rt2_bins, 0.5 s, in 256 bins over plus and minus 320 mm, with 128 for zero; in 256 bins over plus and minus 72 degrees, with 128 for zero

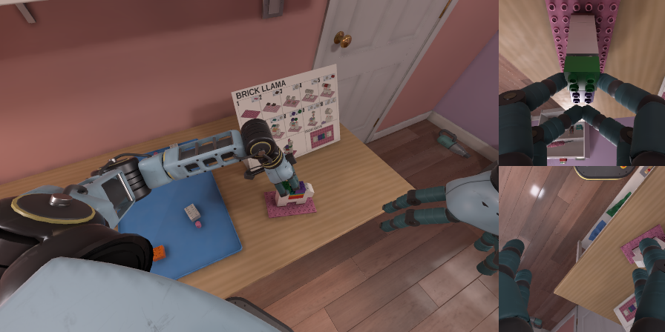R 360 -160 320, 0 0 -100, 0 100 0, 112, tips 19 -66 131, 19 66 131, -19 66 131, -19 -66 131. L 479 96 122, 27 -38 -88, 81 58 0, 25, tips 19 20 130, 19 -20 131, -19 -5 126, -19 5 126. Base. Camera 119 36 644, 54 30 -79, 48 -88 0

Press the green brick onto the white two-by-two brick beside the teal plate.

0 128 128 128 128 128 128 0 128 128 128 128 128 128 128 128 128 128 128 128 129 128 123 128 128 128 232 128 128 128 128 128 128 128 128 128 128 128 128 128 128 128
